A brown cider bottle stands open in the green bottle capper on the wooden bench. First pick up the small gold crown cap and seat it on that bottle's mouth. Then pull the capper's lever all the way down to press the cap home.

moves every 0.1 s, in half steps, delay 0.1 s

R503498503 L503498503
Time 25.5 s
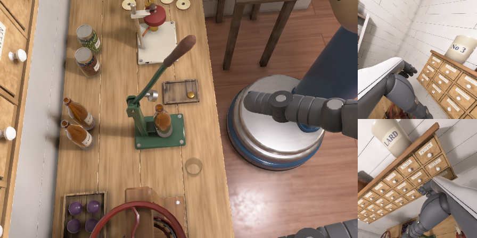C569 R476566431485534407403515521136t521485675i530648677m506649678r482650673l460647646e531634546 L516568263408537513521518596136t521515675i530352677m506351678r482350673l460353646e620648244

Li499500500m500502500
Li497500500m500527498r500515502l500503502
R504498504 L504496504i494500500m501563479r501559491l502531509
Li493500499m502577446r502584458l509576494
Lm503554439r503570425l510586454
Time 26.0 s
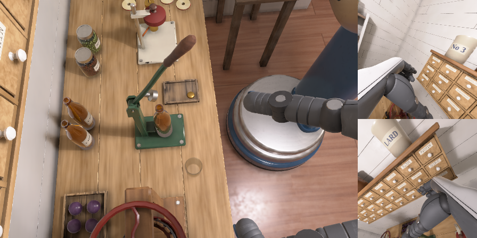C569 R476566431485534407403515521136t521485675i530648677m506649678r482650673l460647646e531634546 L516568263408537513521518596110t521516675i524353677m507416654r483412660l464392655e620648244

Lm502522457r502530440l506554436
Lm501504484r501506471l501513452
Lm500501491r501500495l499498479
Li500499500r501500493l501498491
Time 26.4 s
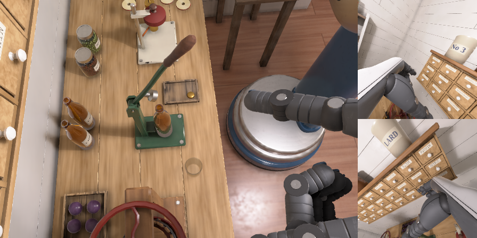C569 R477566431485534407403515521136t521485675i530648677m506649678r482650673l460647646e531634546 L516568263408537513521518596097t521516675i522357678m509438610r485444600l469445589e620648244

L510508502500506500500t500497501i500502500
L522526504499514499500t500493501i500506500l501500498
L534548505499522496500t500490501i500509500
L545566505499530496500t500489501i500509500
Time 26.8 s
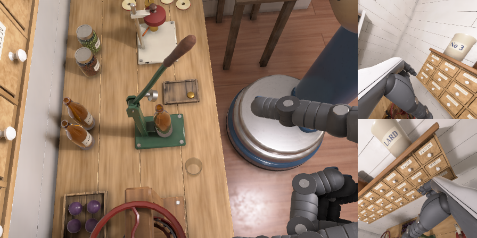C569 R476566432485534407403515521136t521485675i530648677m506649678r482650673l460647646e531634546 L520573263410538521530518594086t522508677i522363678m509438606r486443594l470444585e620659249

L552576507499536496500t499490500i499509500
L553582509499538493500t499490500i499510500e516598566
L550584514499538493500t500490500i500511500
L549590518499538493500t500490500i500511500
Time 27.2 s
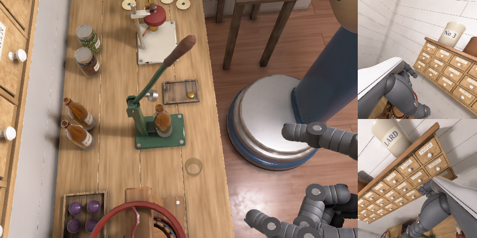C569 R477566431485534407403515521136t521485675i530648677m506649678r482650673l460647646e531634546 L531591266420541543554517583067t521495677i521376678m509438606r486443594l470445585e622681264

L544594522500536492500t500489500i500510500
L538596525499534490500t500490500i500510500
L531596529498532491500t500490500i500510500
L526598533498530491500t500490500i500511500
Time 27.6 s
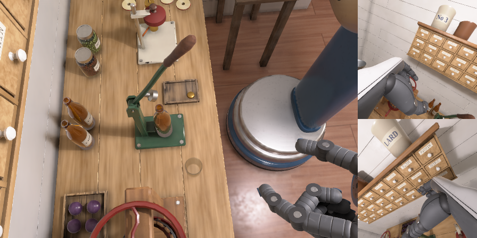C569 R476566431485534407403515521136t521485675i530648677m506649678r482650673l460647646e531634546 L539612272435545561572515567047t521483677i521390678m509438606r486443594l470445585e627696279

L520600538500526492500t500490500i500511500
L516600542500524492500t500490500i500511500
L512598546499520493500t500490500i500511500e526544571
L506596548498518491500t500489500i500512500e524540572
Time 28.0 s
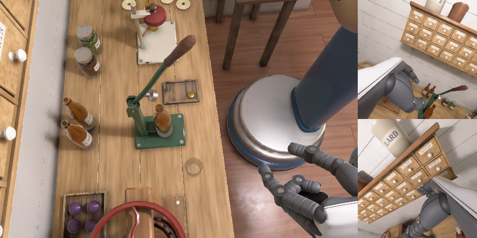C569 R477566431485534407403515521136t521485675i530648677m506649678r482650673l460647646e531634546 L543634281448548571583511554028t521470677i522403678m509438606r486443594l470445585e634707294

L499594549497514494500t501489500i500506500e526536574
L494594551497512494500t500489500i500506500e528534577
L490594555497508494500t500500499i500503499e527532581
L487590557497506494500t500497499i501508499m500500498r500500498l500500498e526528584
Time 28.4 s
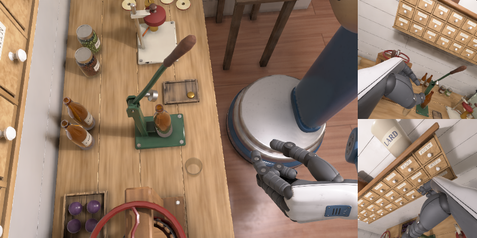C569 R476566432485534407403515521136t521485675i530648677m506649678r482650673l460647646e531634546 L542655292456550574588508546012t521458677i522411678m509438606r486443594l470445585e640715312

L484588557497504494500t500499500i500502500m500499500r499500500l501500500e554516570
L480586558497500494500t500496500e595500544
L478588560t500496500m500500501r500500501l500500501e619484522
L478588560499498496500t500499500i500501500e620474508
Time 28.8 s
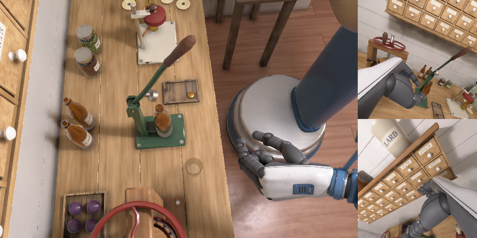C569 R476566432485534407403515521136t521485675i530648677m506649678r482650673l460647646e531634546 L537675305460553575590505544009t521456676i522414678m509438606r486443594l470445584e658715323

L480588558t500496499i500505498m500500497r500499497l500500498e594474512
L477588558499496499500t500498500i499500500m500501500r500500499l501500500e573478515
L475588560497496497500m500500501r500500501e560478508
L477586561499496496500e543484512
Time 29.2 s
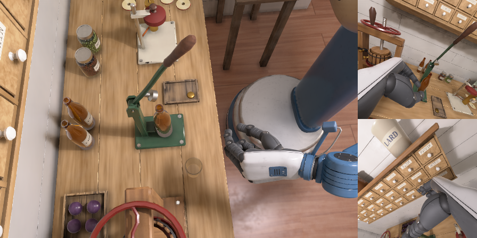C569 R477566432485534407403515521136t521485675i530648677m506649678r482650673l460647646e531634546 L532694317462555574590503544006t522454676i522415678m509439605r486443593l470445584e675710324

L477584564499494496500i500499500r500500501e536488516
L478580568497490497500e529492520
L480572577493486495500e530492519
L482564585493482495500e526494523
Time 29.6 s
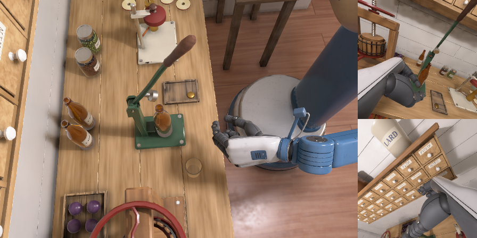C569 R476566432485534407403515521136t521485675i530648677m506649678r482650673l460647646e531634546 L527712332461558571588500548006t522454676i522414678m509438606r486443594l470445584e682707327

L485554591492478494500e519500545
L489544593492474494500e510510577
L488536594492474494500e500516602
L486534593491474492500e492516611
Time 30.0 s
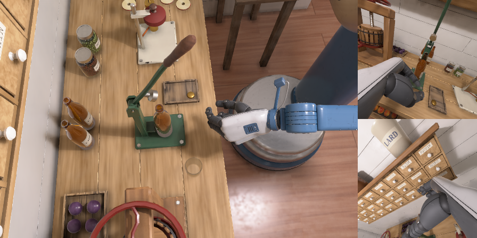C569 R477566432485534407403515521136t521485675i530648677m506649678r482650673l460647646e530634546 L523723351453564561579499562006t522454676i522414678m509438606r486443594l470445584e685708341

L485538588491474492500e487512608
L483550580488478492500e481510587
L481562568488484489500e473512554
L480564550491490490500e467514511
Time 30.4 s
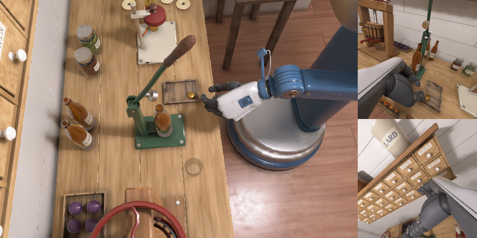C569 R476566433485533407403515521136t521485675i530648677m506649678r482650673l460647646e531634546 L519734369449572547568500574006t522454676i522414678m509438606r486443594l470445584e682710360

L483560532492494491500e467516478
L488550516493498493500e470516460
L493536507496500496500e474514459
L497518503e482508473
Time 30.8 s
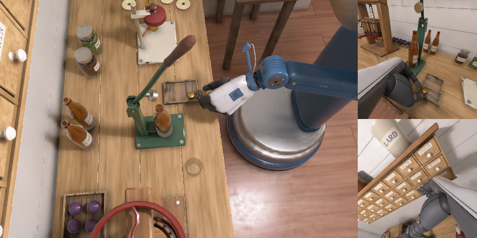C569 R476566432485534407403515521136t521485675i530648677m506649678r482650673l460647646e530634546 L516745373451576542566500576006t522454676i522414678m509438606r486443594l470445584e677713354

hold
hold
hold
L503500497
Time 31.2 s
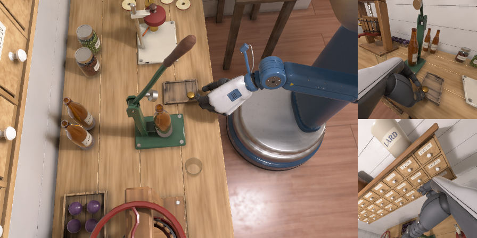C569 R477566432485533407403515521136t521485675i530648677m506649678r482650673l460647646e531634546 L516746374451576542566500575006t522454676i522414678m509438606r486443594l470445584e677713353

hold
L500500497e491504492
L494502500e483506483
L493504501e479508476
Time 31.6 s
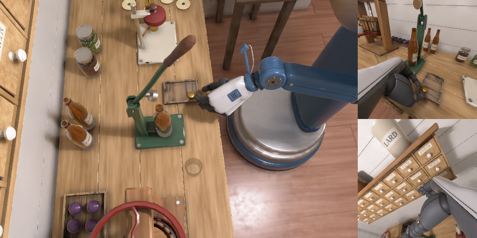C569 R476566432485534407403515521136t521485675i530648677m506649678r482650673l460647646e531634546 L515746374451576542566500575006t522454676i522414678m509438606r486443594l470445584e676713351

L493504501e479508473
L493502501500500500500e479508473
L493502501e476506473
L493504501e476506473
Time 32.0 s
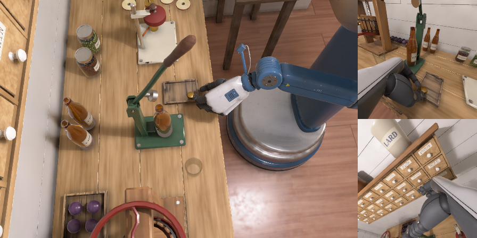C569 R476566432485534407403515521136t521485675i530648677m506649678r482650673l460647646e530634546 L513747374451577542566500575006t522454676i522414678m509438606r486443594l470445584e673715346

L493504501e477506475
L493504501e476506473
L493504501e476504473
L493504501e475504474
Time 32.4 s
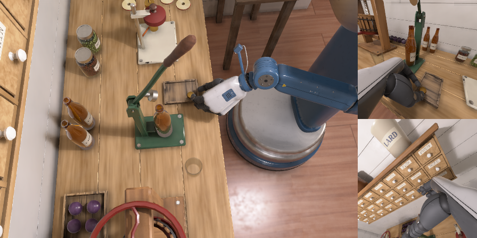C569 R476566432485534407403515521136t521485675i530648677m506649678r482650673l460647646e530634546 L511749375451577542566500575006t522454676i522414678m509438606r486443594l470445584e669715340

L492504500e475504474
L493504501e475504474
L493504501e475504474
L493504501e475504474
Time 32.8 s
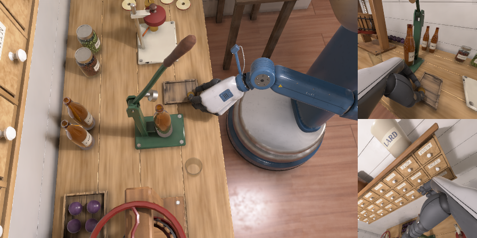C569 R476566432485534407403515521136t521485675i530648677m506649678r482650673l460647646e530634546 L509750376451577542566500575006t522454676i522414678m509438606r486443594l470445584e665716335

L491502502e473502476
L493502501e476502482
L494506500500500497500e482502492
L497508500e487504501
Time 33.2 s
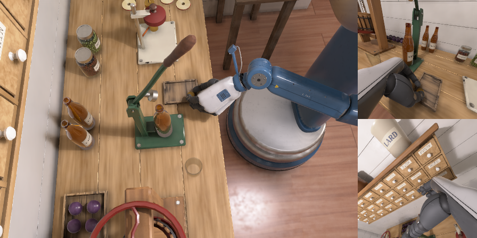C569 R476566432485534407403515521136t521485675i530648677m506649678r482650673l460647646e531634546 L507751376452577542566500575006t522454676i522414678m509438606r486443594l470445584e662716332

L497508500500500500500e490504504
L497508500e493504501
L500508500e493502501
L501508499
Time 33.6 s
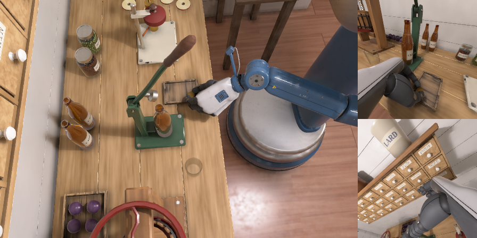C569 R476566432485534407403515521136t521485675i530648677m506649678r482650673l460647646e531634546 L506753376452577542566500575006t522454676i522414678m509438606r486443594l470445584e661717332

L501510499
L503496497
Li499497501
L501496499
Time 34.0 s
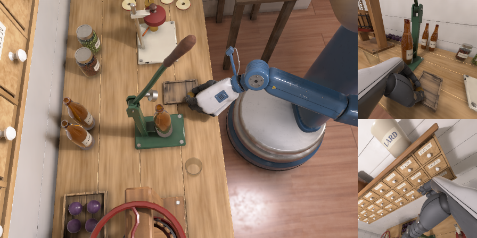C569 R476566432485534407403515521136t521485675i530648677m506649678r482650673l460647646e531634546 L506753376452577542566500575006t522453676i522414678m509438606r486443594l470445584e661717332

Li499499500
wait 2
Lt499498500i500504500
Lt500496500i501505500
Lt500496500i501505500
